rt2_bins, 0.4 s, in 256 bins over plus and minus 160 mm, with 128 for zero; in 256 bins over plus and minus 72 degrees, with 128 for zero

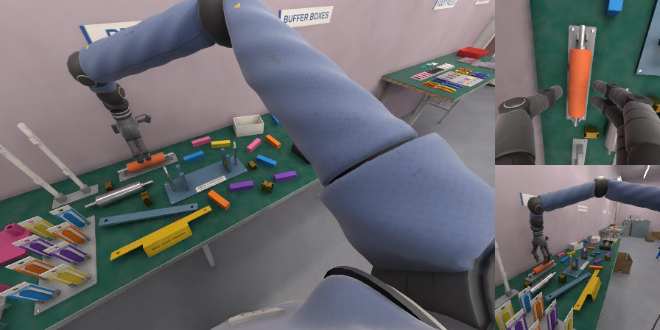R 852 169 842, 0 0 -100, -98 -18 0, 53, tips 0 -39 176, 15 37 178, -15 37 178. Base. Camera 133 -31 1370, 66 -26 -71, -36 -93 0

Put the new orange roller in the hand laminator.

0 127 128 116 128 128 128 167 128 128 128 128 128 128 128 128 128 128 128 128
